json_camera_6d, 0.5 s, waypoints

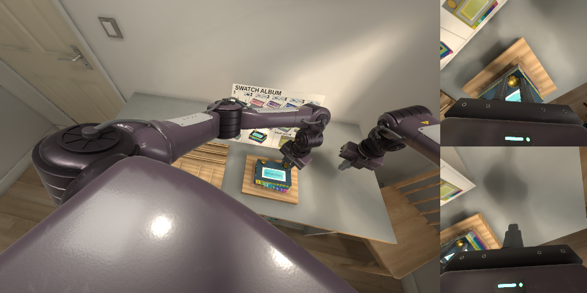R 494 83 642, 0 52 85, 85 45 -28, 0. L 295 82 710, 0 53 85, 57 70 -43, 25. Base. Head 39 58. Camera 752, 0 -53 -85
{"right": {"position": [0.494, 0.083, 0.642], "rotation": [0.529, -0.724, 0.443, 0.849, 0.449, -0.279], "gripper": 0.000}, "left": {"position": [0.295, 0.082, 0.710], "rotation": [0.820, -0.484, 0.305, 0.572, 0.697, -0.432], "gripper": 0.025}, "base": [0.000, 0.000, 0.000], "head": [0.674, 1.014]}

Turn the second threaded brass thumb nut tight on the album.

{"right": {"position": [0.494, 0.082, 0.643], "rotation": [0.529, -0.724, 0.444, 0.849, 0.449, -0.279], "gripper": 0.000}, "left": {"position": [0.296, 0.082, 0.710], "rotation": [0.899, 0.375, -0.227, -0.439, 0.764, -0.473], "gripper": 0.000}, "base": [0.000, 0.000, 0.000], "head": [0.674, 1.014]}
